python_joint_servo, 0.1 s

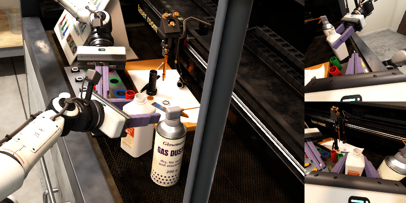R joints 81 33 -99 108 12 -31 -105, 569 63 106, 64 67 -37, 72 -69 0, 60. L joints 78 66 -97 104 -32 41 97, 461 123 74, 14 -88 -45, -99 -15 0, 1. Torso joints 283. Base. Camera 559 -793 726, 2 82 -57, 100 3 8
right.servo_j([1.417, 0.572, -1.734, 1.886, 0.212, -0.547, -1.828])
right.gripper.move(0.060)
left.servo_j([1.363, 1.156, -1.689, 1.810, -0.553, 0.707, 1.687])
left.gripper.move(0.001)
torso.move(0.283)
base.move(0.000, 0.000, 0.000)

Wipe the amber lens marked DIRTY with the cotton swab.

right.servo_j([1.415, 0.572, -1.732, 1.885, 0.209, -0.546, -1.827])
right.gripper.move(0.048)
left.servo_j([1.362, 1.185, -1.699, 1.866, -0.572, 0.678, 1.700])
left.gripper.move(0.000)
